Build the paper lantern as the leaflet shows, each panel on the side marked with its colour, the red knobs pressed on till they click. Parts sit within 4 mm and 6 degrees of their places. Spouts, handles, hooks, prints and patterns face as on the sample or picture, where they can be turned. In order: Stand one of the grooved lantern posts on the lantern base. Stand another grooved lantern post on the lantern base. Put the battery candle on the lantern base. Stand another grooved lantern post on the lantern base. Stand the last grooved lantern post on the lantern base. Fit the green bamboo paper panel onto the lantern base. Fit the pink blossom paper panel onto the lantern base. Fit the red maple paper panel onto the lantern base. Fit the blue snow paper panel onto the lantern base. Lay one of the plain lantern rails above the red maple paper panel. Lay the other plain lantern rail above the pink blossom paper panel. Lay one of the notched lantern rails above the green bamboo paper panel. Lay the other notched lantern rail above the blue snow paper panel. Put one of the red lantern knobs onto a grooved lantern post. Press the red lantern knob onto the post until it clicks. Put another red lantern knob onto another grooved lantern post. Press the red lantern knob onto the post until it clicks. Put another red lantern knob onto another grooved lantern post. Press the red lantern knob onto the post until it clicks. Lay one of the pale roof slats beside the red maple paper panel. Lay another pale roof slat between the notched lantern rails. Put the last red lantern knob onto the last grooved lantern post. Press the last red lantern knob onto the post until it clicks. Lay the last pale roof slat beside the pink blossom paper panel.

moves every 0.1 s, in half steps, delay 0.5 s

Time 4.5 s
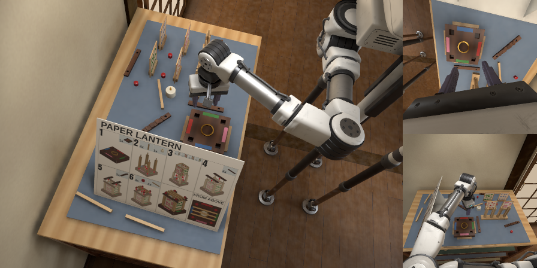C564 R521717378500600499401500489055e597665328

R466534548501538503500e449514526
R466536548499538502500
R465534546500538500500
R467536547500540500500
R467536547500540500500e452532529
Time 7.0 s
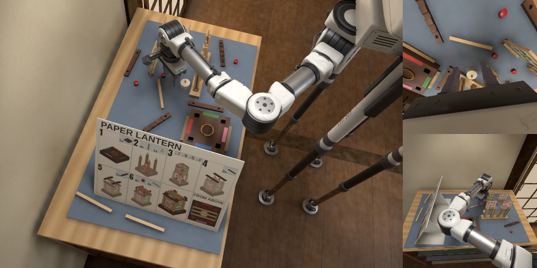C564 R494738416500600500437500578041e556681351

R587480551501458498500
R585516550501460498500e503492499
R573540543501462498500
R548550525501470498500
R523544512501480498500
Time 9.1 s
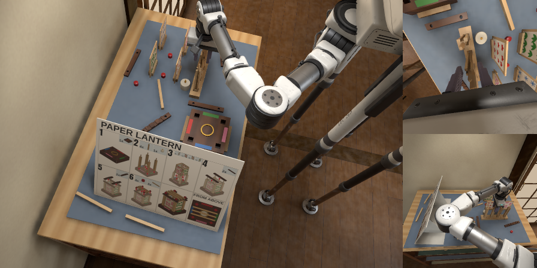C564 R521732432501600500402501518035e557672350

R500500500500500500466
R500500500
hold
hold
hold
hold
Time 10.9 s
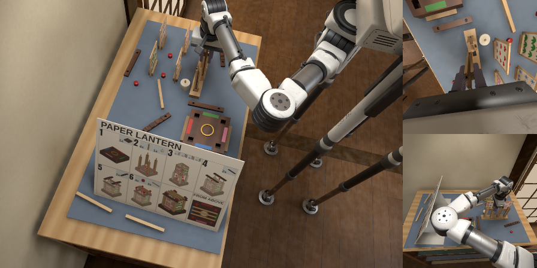C564 R525726428500600500402500519018e560670347

R461510404500502500500e545512478
R464518417e536508483
R476524444497502501500
R487526475
R496518494
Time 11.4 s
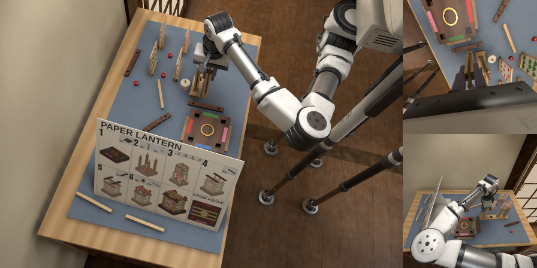C564 R525720403501600500402501519018e579668334

hold
hold
hold
R500500500
R500502500
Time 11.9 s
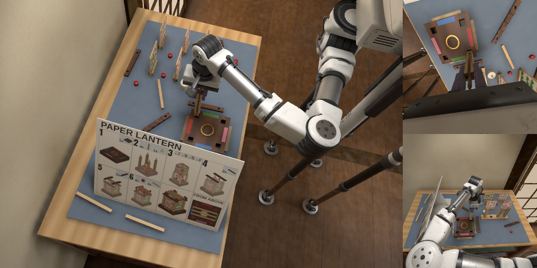C564 R518725388501600500402501521018e587672330

R503504499
R504506500501500498500
R503506499
R501508498
R500508500
R500514500
R500520500
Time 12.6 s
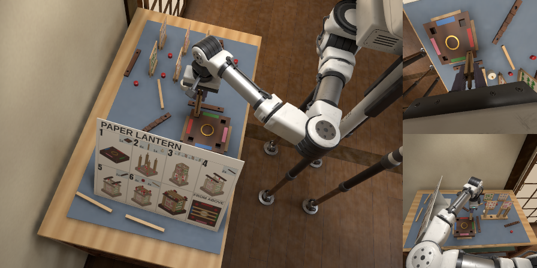C564 R519726388500600499402501521018e587672330

R500526500
R500530500
R500534500
R502532501
R502526501
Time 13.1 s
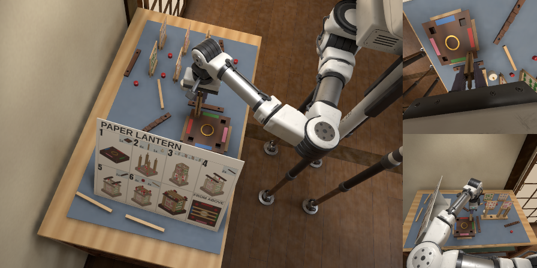C564 R519728387501600500402501521018e587674330

R500520500
R500514500
R500508500
R500502500
R500498500
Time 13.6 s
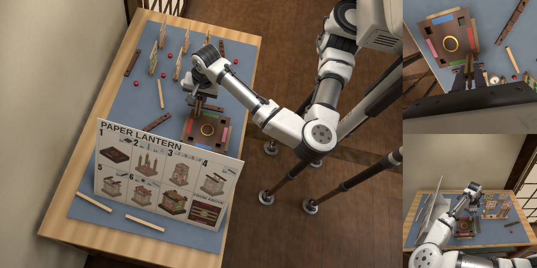C564 R519734387501600500402501521018e587677330

hold
hold
hold
hold
R503500499
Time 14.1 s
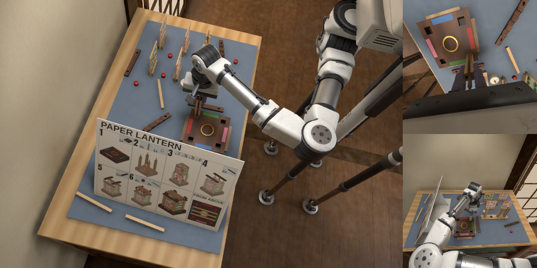C564 R519734387501600500402501521018e587677330

R503502499500500500515
hold
R500502500
R500502500e498496499
R500498500e500490500
R500486500
R499472502
R499452513
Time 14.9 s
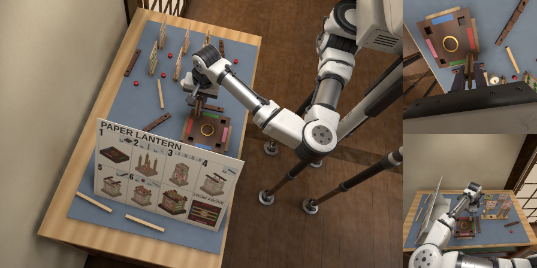C564 R519734387501600500402501521027e588678330

R500438526
R499440556e464464517
R499450582e447464527
R496462599e431472538
R497472601e429478543
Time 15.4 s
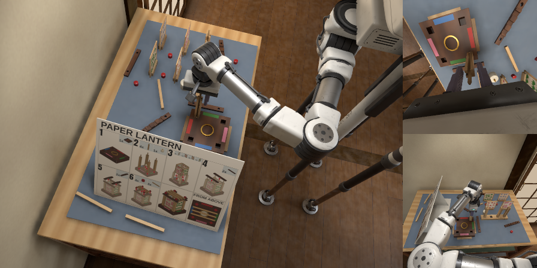C564 R519730388501600500402501521033e587675330

R498498591e437490540
R498524574502500501500e451504533
R500536546
R500534520
R500520504
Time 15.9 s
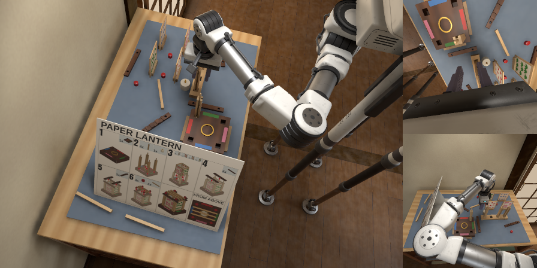C564 R518717406501600499402501521033e577667336

R500508500
hold
hold
R498512499
R498524499
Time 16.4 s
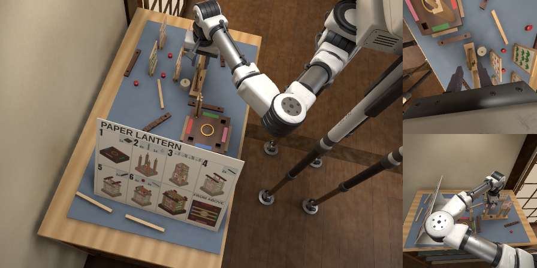C564 R518723419501600500402501521033e566668343

R498536499
R500538500
R500538500
R500534500
R500526500
R500518500
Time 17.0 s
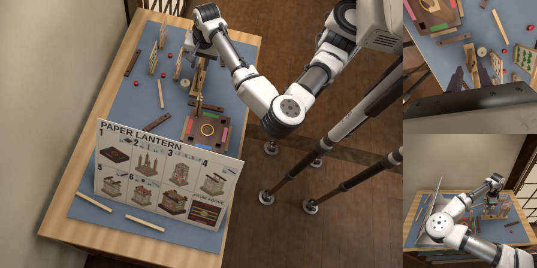C564 R518725418500600500402500521033e566670343

R500508500e500498500
hold
hold
R500502500500500500468
hold
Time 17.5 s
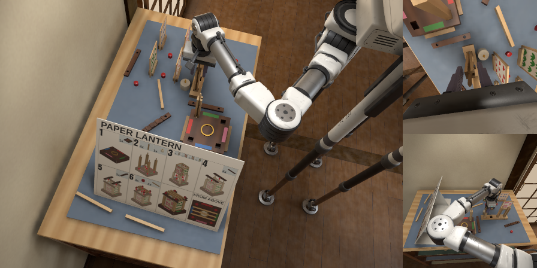C564 R518734418500600500402500521033e565675342

R500500500
hold
hold
hold
hold
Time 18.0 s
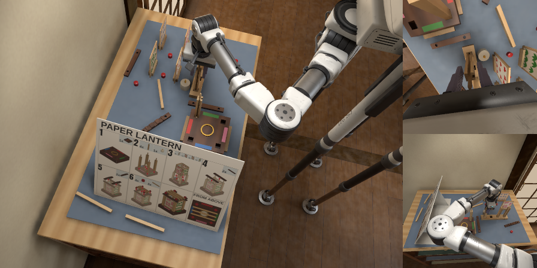C564 R518735418500600500402500521033e565675342

hold
R500484500
R503468497
R513454480
R529454458
R547462431e575482454
R559476415e598486447
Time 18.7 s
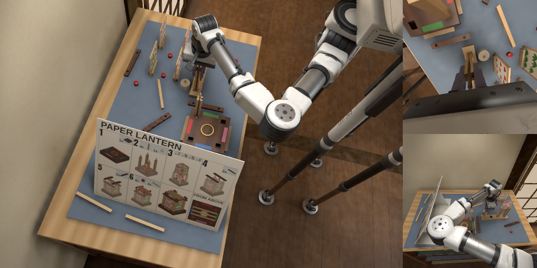C564 R518735418500600500402500521018e565675342

R566488404e616498444
R568492405e622506451
R564496408e619508462
R559502415e615510472
R543508436e589510482
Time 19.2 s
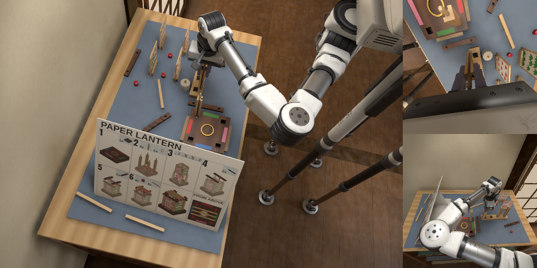C564 R523726411500600500402500521018e574671337

R528512460
R512508483
hold
hold
R501506498
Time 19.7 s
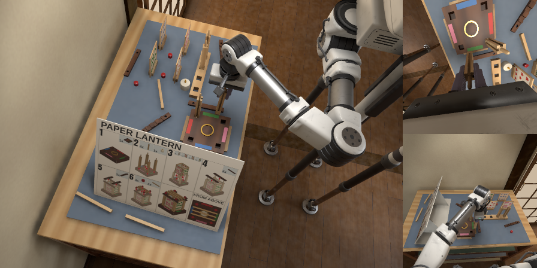C564 R540724388500600500402500521018e604672325

R501512498498502499500
R501514498
R500514500
R500516500
R500522500
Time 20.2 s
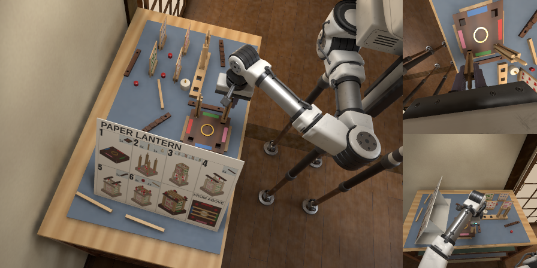C564 R543725382500600500402500521018e611673324

R500528500
R500534500
R500532500
R500528500
R500520500
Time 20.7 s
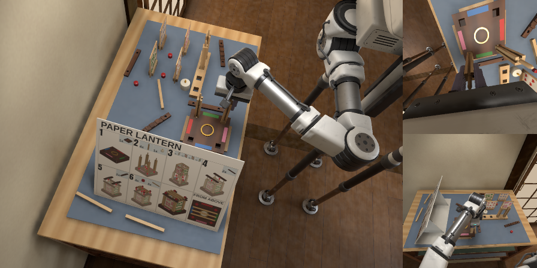C564 R543729382501600499402501522018e611675324

R500518500
R500512500
R500506500
R500502500
R500498500
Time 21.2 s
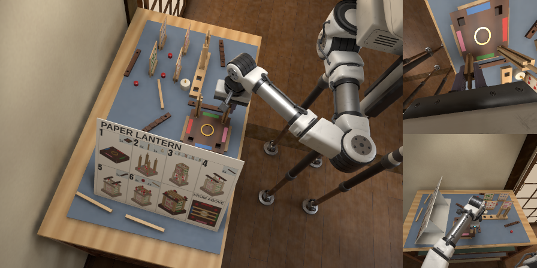C564 R543734382500600499402500522018e611678324

hold
hold
R502500501
R502502501500500500515
hold
hold
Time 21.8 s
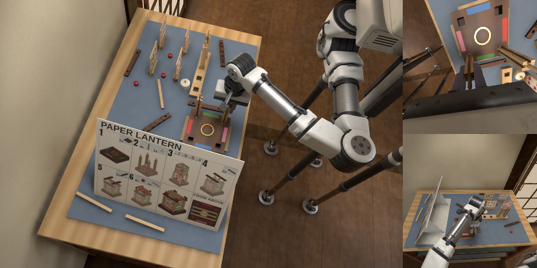C564 R543734382501600499402501522018e611678324

hold
hold
hold
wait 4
R500498500
R500486500
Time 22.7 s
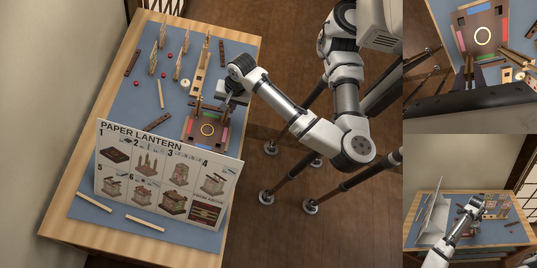C564 R543734382500600499402500522018e612678324

R500470500500498500500
R498450499502492501500e502470501
R497438503503486499500e497460501
R487438514504476500500
R478450530507468499522
R466476542509464500500
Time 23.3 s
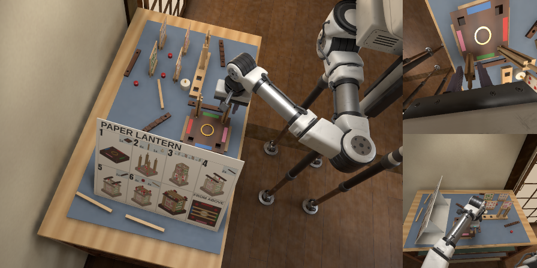C564 R544733382501600499402501522033e611678324

R460500548509462500500
R458518551507462499500e443498510
R460528552506462501500
R461534550507464503500
R460536546507464503500
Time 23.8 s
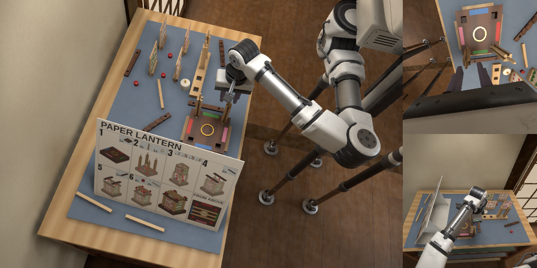C564 R541719385500600502400500506033e608670325

R461538544507462503500
R463540545507462503500
R463540545507462503500
R463540545507464505500e461518516
R462542542507464505500e460518517
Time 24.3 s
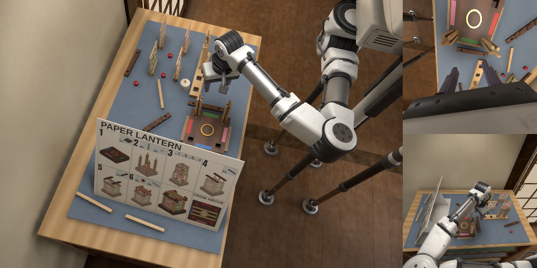C564 R531723398498600509404500473055e594671328

R462542542507462505500
R462540542507462505500
R465542541506464507500
R465544541506464507500
R466544538506464507500
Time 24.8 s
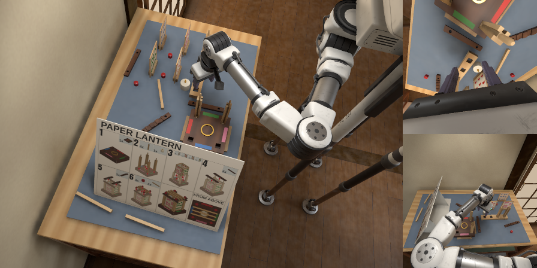C564 R521733409492599513417501444055e583676332

R472538529504470506500
R482530521502478505500
R492518509501488503500
hold
hold
